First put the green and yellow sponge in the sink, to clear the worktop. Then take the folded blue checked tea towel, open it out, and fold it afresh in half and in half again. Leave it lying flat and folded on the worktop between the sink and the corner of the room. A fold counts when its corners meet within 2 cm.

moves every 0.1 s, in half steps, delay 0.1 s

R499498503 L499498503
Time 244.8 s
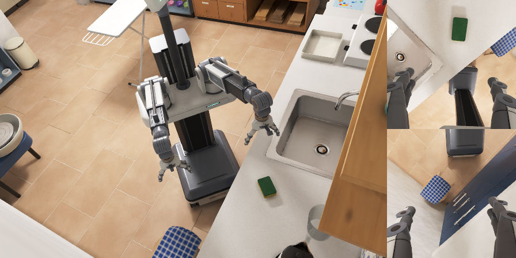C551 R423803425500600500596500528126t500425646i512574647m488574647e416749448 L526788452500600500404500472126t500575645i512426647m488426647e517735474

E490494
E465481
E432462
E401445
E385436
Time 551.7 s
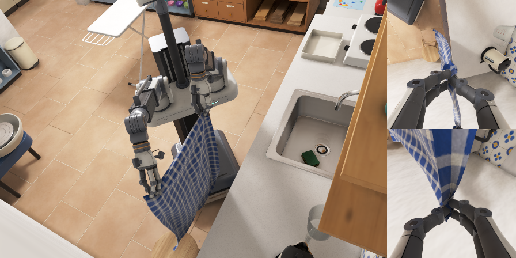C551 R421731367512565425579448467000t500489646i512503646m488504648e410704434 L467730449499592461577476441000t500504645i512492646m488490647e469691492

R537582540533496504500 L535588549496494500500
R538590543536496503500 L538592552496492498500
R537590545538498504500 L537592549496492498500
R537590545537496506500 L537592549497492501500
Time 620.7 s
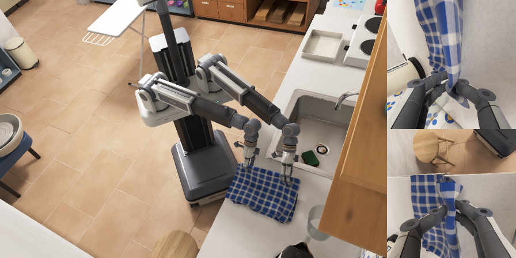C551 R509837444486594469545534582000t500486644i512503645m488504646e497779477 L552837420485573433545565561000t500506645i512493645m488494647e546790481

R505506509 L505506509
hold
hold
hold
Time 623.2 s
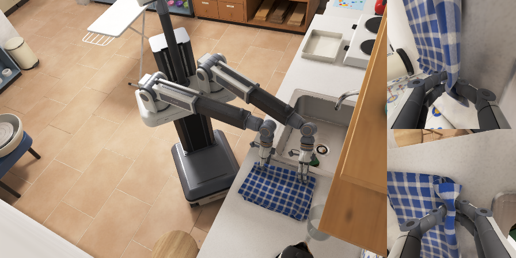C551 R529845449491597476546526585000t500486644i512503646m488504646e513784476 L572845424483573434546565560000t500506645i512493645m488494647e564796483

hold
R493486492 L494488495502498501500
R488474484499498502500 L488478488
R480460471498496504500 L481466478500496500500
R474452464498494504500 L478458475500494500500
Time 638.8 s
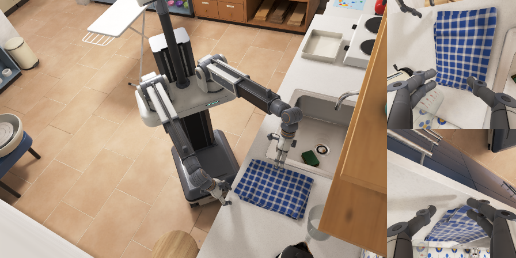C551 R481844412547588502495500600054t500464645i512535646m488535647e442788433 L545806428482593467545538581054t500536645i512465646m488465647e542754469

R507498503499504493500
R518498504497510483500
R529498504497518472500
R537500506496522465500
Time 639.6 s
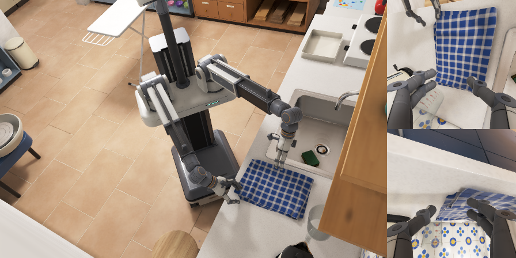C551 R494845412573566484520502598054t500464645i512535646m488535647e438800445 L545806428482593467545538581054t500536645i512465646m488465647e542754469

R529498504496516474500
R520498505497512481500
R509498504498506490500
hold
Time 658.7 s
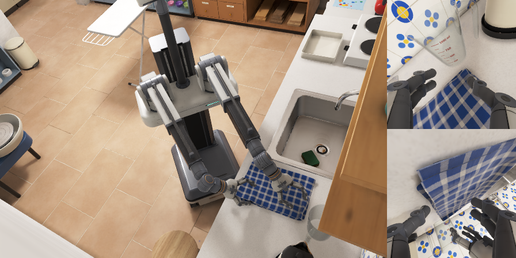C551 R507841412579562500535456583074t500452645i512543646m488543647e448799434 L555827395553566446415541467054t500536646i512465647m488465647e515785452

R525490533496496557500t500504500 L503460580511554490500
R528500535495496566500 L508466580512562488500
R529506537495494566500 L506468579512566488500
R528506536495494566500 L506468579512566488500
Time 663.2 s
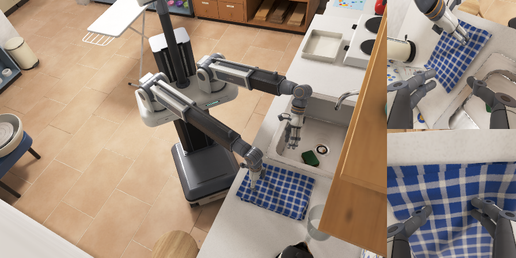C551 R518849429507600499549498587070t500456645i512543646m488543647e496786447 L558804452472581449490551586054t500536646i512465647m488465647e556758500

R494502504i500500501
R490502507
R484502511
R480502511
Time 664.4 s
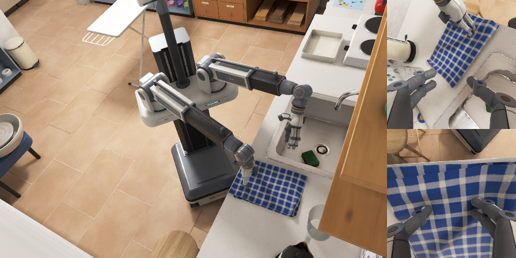C551 R509849434508600498549498587070t500456645i512543647m488543647e486786453 L558804452472581449490551586054t500536646i512465647m488465647e556758500

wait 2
R497502503
hold
R494502504t500500501
R491502505
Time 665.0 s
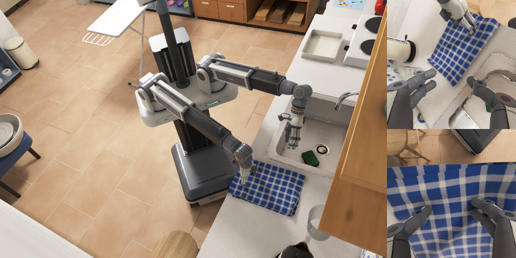C551 R508849435507600498549498587070t500456645i512543646m488543647e485786454 L558804452472581449490551586054t500536646i512465647m488465647e556758500

R486502507
R480502511
R476502514
R474502515
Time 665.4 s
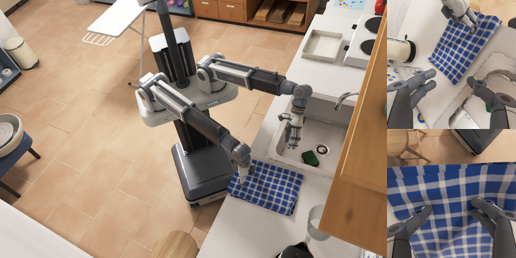C551 R505849436507600498549498587070t500456646i512543646m488543647e483786455 L558804452472581449490551586054t500536646i512465647m488465647e556758500

R475502513t500500499
R476502514
R476502514i500500501
R476502514t500501500
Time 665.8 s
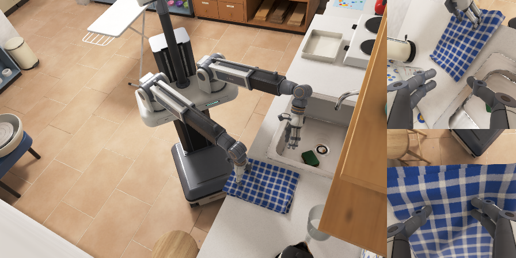C551 R501849439507600498549498587070t500456645i512543647m488543647e478786458 L558804452472581449490551586054t500536646i512465647m488465647e556758500

R477502512
R483502510
R486502507
hold
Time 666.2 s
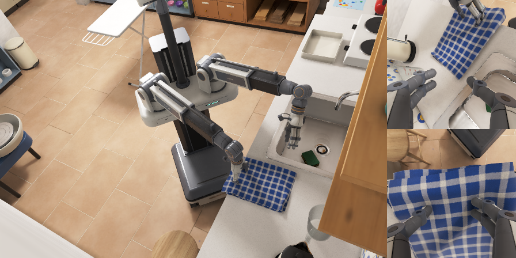C551 R498849440508600498549498587070t500456645i512543647m488543647e476786460 L558804452472581449490551586054t500536646i512465647m488465647e556758500

hold
Ri500499500
R497502501499500502500
hold
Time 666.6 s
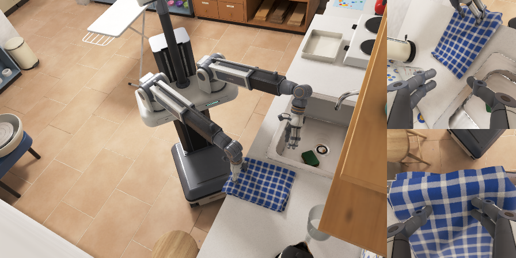C551 R498849441507600498549498587069t500456645i512543647m488543647e476786460 L558804452472581449490551586054t500536646i512465647m488465647e556758500

Rt500499500
Ri500499500
hold
hold
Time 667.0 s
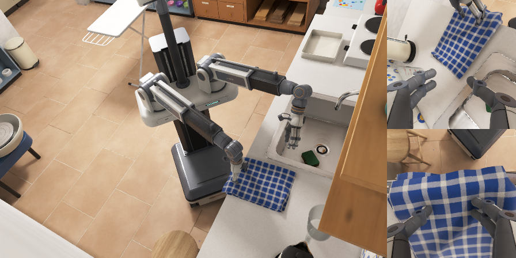C551 R498849441507600498549498587070t500456645i512543647m488543647e476786460 L558804452472581449490551586054t500536646i512465647m488465647e556758500

R498502499
R503502499
R506502496
R512502492
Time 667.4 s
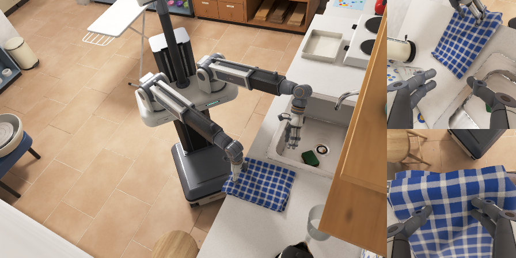C551 R498849440507600498549498587070t500456645i512543646m488543647e477786459 L558804452472581448490551586054t500536646i512465647m488465647e556758500

R515502491
R517502492
R517500492
R517502490
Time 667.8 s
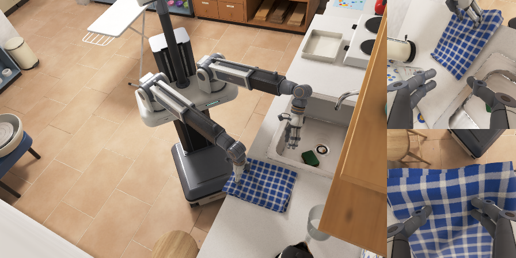C551 R501849438507600498549498587070t500456645i512543646m488543647e480786457 L558804452472581448490551586054t500536646i512465647m488465647e556758500

R515502491
R512502492
R509502495
hold
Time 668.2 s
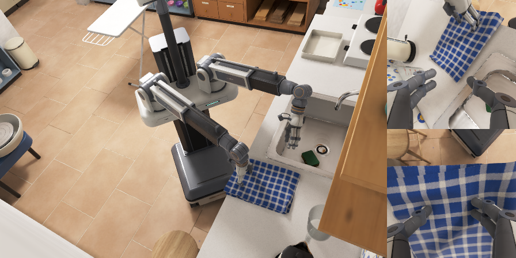C551 R504849437507600498549498587070t500456645i512543646m488543647e482786456 L558804452472581448490551586054t500536646i512465647m488465647e556758500

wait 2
Rt500501501
R502502501
R505502498
R511502494
R517502490
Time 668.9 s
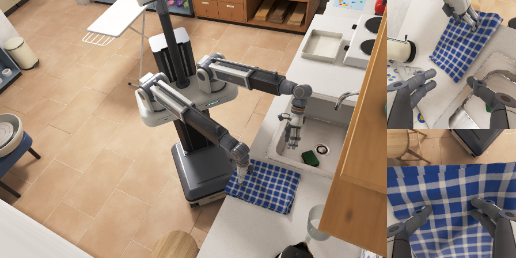C551 R505849437507600498549499587070t500456646i512543646m488543647e483786455 L558804452472581448490551586054t500536646i512465647m488465647e556758500

R522502490i500500501
R522502490t500500499
R522502490
R521502487
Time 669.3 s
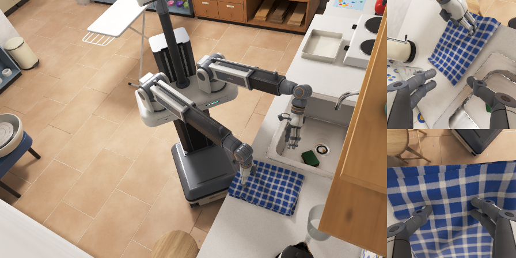C551 R508849435506600498549499587070t500456646i512543647m488543647e486786453 L558804452472581448490551586054t500536646i512465647m488465647e556758500

R521502487
R521502487
R520502489
R517502492
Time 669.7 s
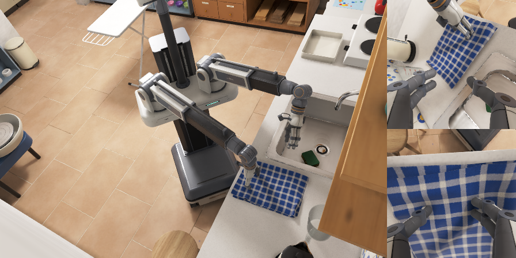C551 R513849432507600498549498587070t500456645i512543647m488543647e491786450 L558804452472581449490551586054t500536646i512465647m488465647e556758500

R509502495
Ri500499500
R500502500
hold
Rt500500501
R500498500
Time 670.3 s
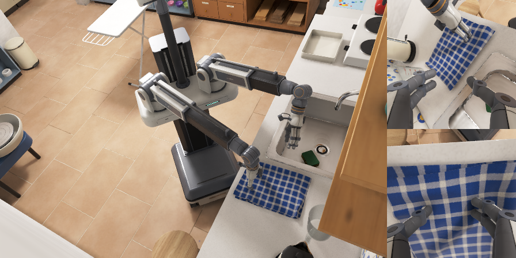C551 R515849431507600498549498587070t500456645i512543647m488543647e493786449 L558804452472581449490551586054t500536646i512465647m488465647e556758500

R500486500
R495474498498500499500
R483464488497500497500
R469462475494500493500
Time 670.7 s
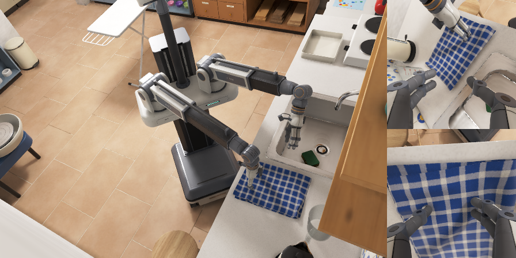C551 R515846430507600498548499587069t500456646i512542647m488543647e493784449 L558804452472581449490551586054t500536646i512465647m488465647e556758500

R458470466493500490500i500501500
R455482464491500490500
R455488464491500490500
R462488468493500490500
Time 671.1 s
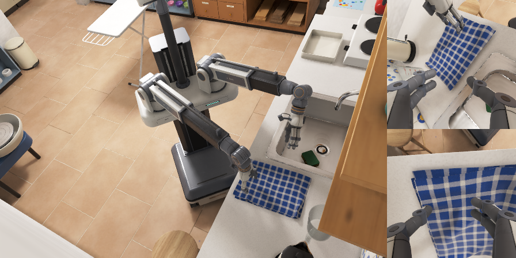C551 R507841423514599493549500587070t500456646i512543647m488543647e483780446 L558804452472581449490551586054t500536646i512465647m488465647e556758500

R469490475494500493500
R479492484495500496500
R488496492
hold
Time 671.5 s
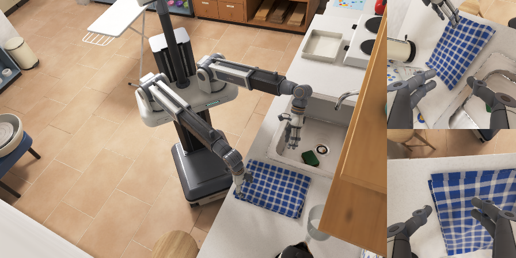C551 R502840418518598489548501587070t500456646i512543647m488543647e475779444 L558804452472581449490551586054t500536646i512465647m488465647e556758500

hold
hold
R496498500497498492500
R494500499494494484500
R487504499489492475500
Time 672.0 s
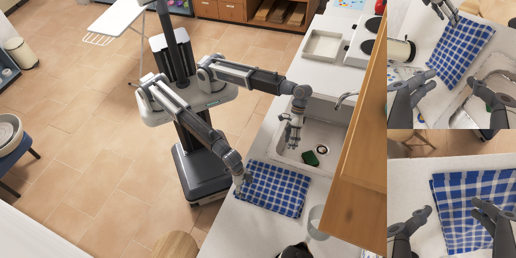C551 R502840418520597489548500588070t500456646i512543647m488543647e474780444 L558804452472581449490551586054t500536646i512465647m488465647e556758500

R484506497486492467500
R482508496485490465500
R483508494485490465500
R485508495485490465500
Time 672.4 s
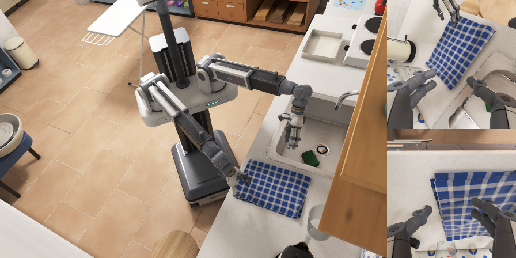C551 R499842417543589482542499591070t500456646i512543647m488543647e457787449 L558804452472581449490551586054t500536646i512465647m488465647e556758500

R485508495484490462500
R485508495484490462500
R486508496485490465500
R486508496486490467500
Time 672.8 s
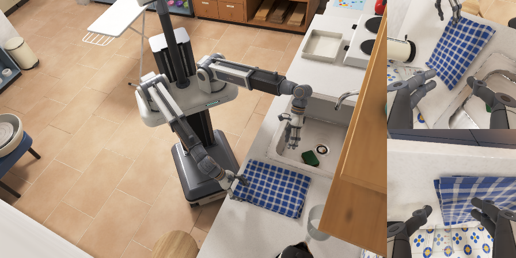C551 R497843415563575477536498593070t500456646i512543647m488543647e447794451 L558804452472581449490551586054t500536646i512465647m488465647e556758500

R486508496487490470500
R490504498489492475500
R494502499492496483500
R496500500496498489500
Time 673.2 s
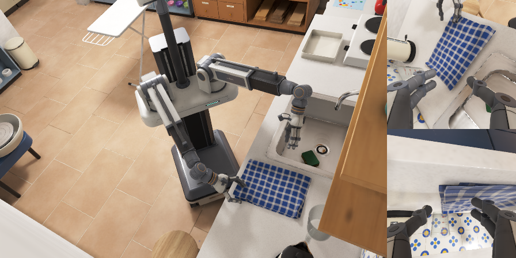C551 R495845414579557476529500596070t500456646i512543647m488543647e436805451 L558804452472581449490551586054t500536646i512465647m488465647e556758500

hold
R499498502500500500500
hold
hold
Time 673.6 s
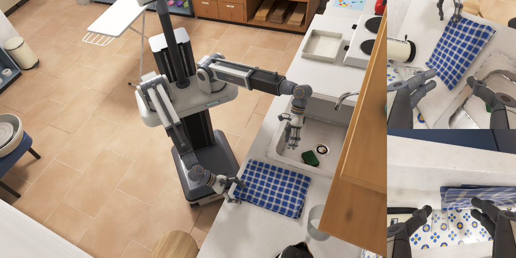C551 R495845414580554475529500596070t500456646i512543647m488543647e435806451 L558804452472581449490551586054t500536646i512465647m488465647e556758500

R497496501505502504500t500504500i500496500m500496500 L487506501501506494500t500495500i500504500m500505500
R497494501511504509500t500511500i500488500m500488500 L474514499501512487500t500488500i500512500m500512500
R496490498518506514500t500511499 L457524498500520480500t500488500i500512500m500512500
R496488498522510519500t500512499i500488500m500488500 L449532497499524473500t500487500i500512500m500513500
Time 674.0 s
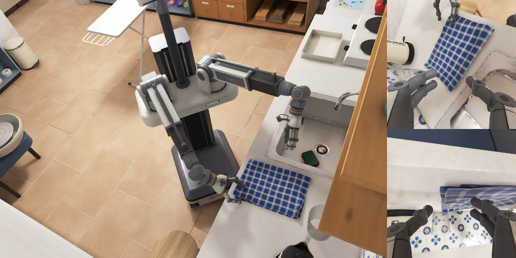C551 R495845414577559477531497595058t500462646i512537647m488537647e437802450 L554806452474583450497551586042t500530646i512471647m488471647e551760499

R495490498525510522500t500513500i500488500m500488500 L443536496500528471500t500496499i500503499m500504499
R495488498527510523500t500512500i500488500m500488500 L441536495500528471500t500486495i500510497m500511496
R495490496527510523500t500507499i500494499m500494499 L441536495500528470500t500497499i500502499m500503499
R495490498525510522500t500503500i500497500m500497500 L441536495500526470500t500487496i500509498m500510498
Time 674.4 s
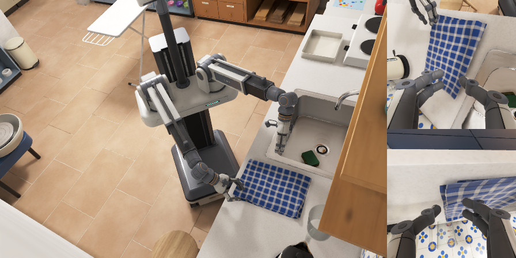C551 R494843413566573484539485591030t500476646i512524647m488523647e443794444 L543814451482587454524549584019t500518644i512481645m488482645e536765498

R495490498525510522500t500507498i500495498m500495498 L443536496500526471500t500503503i500499502m500499502
R495490498526512520500t500516494i500487496m500487496 L443536496500528471500t500496499i500503499m500503499
R495488496525512522500t500503499i500497499m500497499 L441536495500528471500t500507503i500498502m500496502
R497490497525510522500t500508497i500493498m500493498 L441538495500528471500
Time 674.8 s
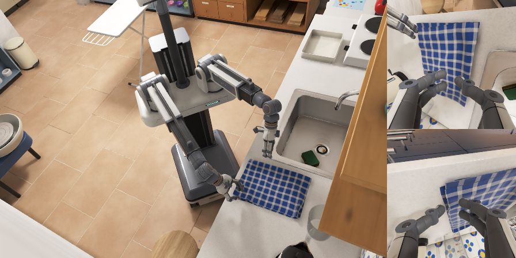C551 R493842412553585494549476584012t500487642i512516644m488516644e449787438 L532822449492590457550541576013t500514644i512484645m488485645e521770497

R497492497525510522500t500491504i500505503m500506503 L441538495500528471500
R499494497526510520500t500493503 L443536496500528470500
R498496499526510520500i500505502m500505502 L443536496500526471500
R499498497526510520500 L444538497500526471500
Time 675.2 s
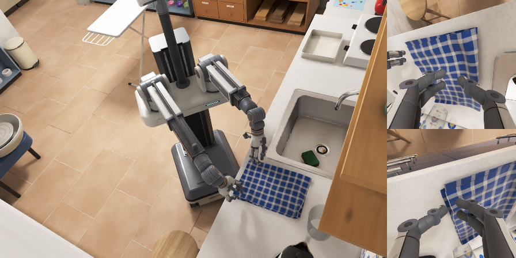C551 R492842412541591505557470576018t500483644i512517646m488518646e455784431 L521830448501591458569530566020t500519646i512482647m488482647e510775497

R497504497519508517500 L453548497499520478500
R497514497512504512500 L466554498498514484500
R499524502506502505500 L480552500
R504528502 L490544502
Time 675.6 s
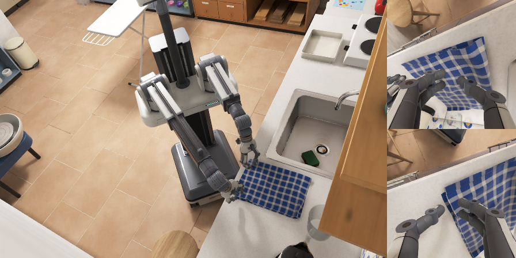C551 R492843411530594516565468569023t500479645i512519646m488519646e460784424 L512840447510589456582518555020t500519646i512482647m488482647e498783498

R501518503 L497526501
R499506502500500500500
L499498502500502500500
R499496502
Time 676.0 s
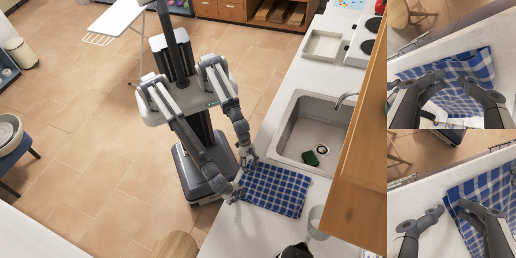C551 R492847411530594517566467568023t500479645i512520646m488519646e461788423 L511846447510589456582517554020t500519646i512482647m488482647e497788498

L499496502500500500500
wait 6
L501498503
hold
hold
hold
R499502502 L500504500
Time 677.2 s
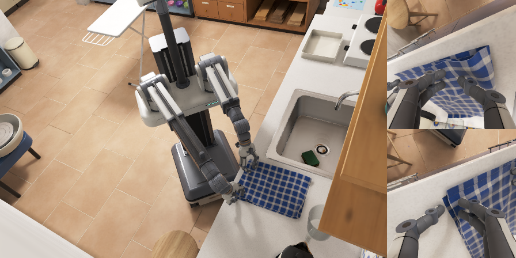C551 R492847411530594517566467568023t500479645i512520646m488519646e461788423 L511846447510589456583517554020t500519646i512482647m488482647e497788498

R499506502 L502508501
R499506502 L502508501
hold
hold
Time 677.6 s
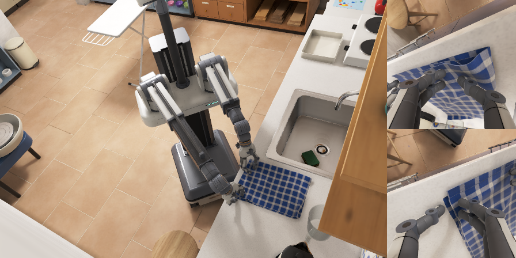C551 R492848411529594517566467568022t500480645i512520646m488519646e461788423 L512848447510589456583517554020t500519646i512482647m488482647e498790498

hold
Rt500498501
hold
Rt500497501 L499498502
hold
hold
Rt500497501
hold
Rt500496501
hold
hold
R499500502t500496502
hold
R499498502
hold
Rt500496501
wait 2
L500500500
L500502500
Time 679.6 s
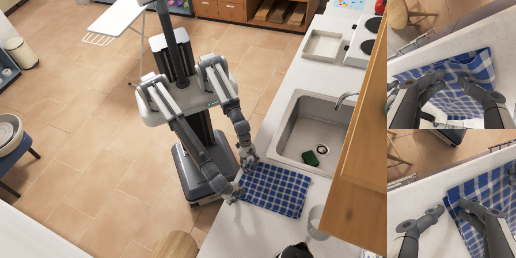C551 R492848412530594517566467568023t500479646i512520646m488519646e461788423 L512848447510589456583517554020t500519646i512482647m488482647e498790498

hold
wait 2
R500500504
R503500508
R504500511t500497500
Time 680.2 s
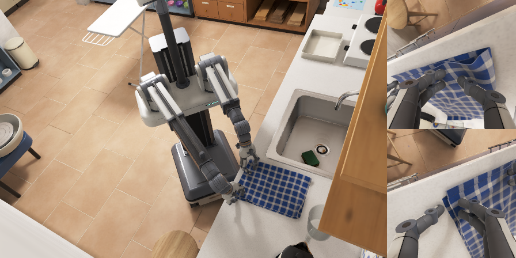C551 R492848412530594517566467568025t500478646i512520646m488519646e461788423 L512848447510589456582517554020t500519646i512482647m488482647e498790498

R505500513
R507500514t500499500
R507500514 Lt500500499i500500499
Rt500501500
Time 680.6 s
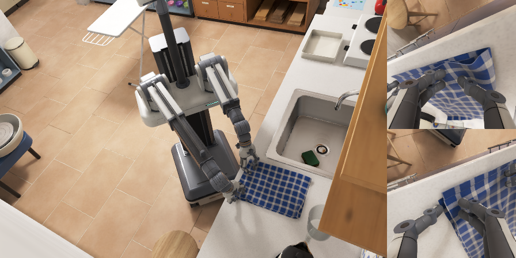C551 R493848414529594517566467568026t500477646i512520646m488519646e462788425 L512848447510589456582517554020t500519646i512482647m488482647e498790498

hold
Rt500501500
R500498504t500501500
Rt500501500 Lt500500501
Lt500499500i500501500m500503499
